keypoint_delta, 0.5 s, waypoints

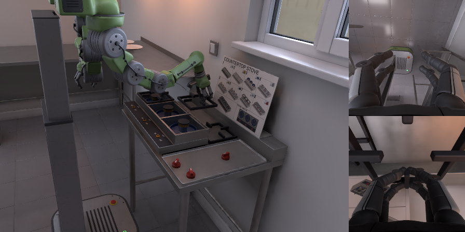R 214 602 1517, 32 93 16, -44 -1 90, 0, tips 19 -7 146, 18 7 146, -18 9 145, -18 -10 145. L -514 608 1661, 0 100 0, 88 0 48, 60, tips 18 38 147, 18 -38 146, -18 -38 146, -18 38 146. Base. Camera 728, 2 43 90, 100 -5 0

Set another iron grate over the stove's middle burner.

R401465453496501498497501498t500525485i500466476m500465478r500534479 L500500500503500502495500498t500500500i500499501m500499501r500501501 B500500500
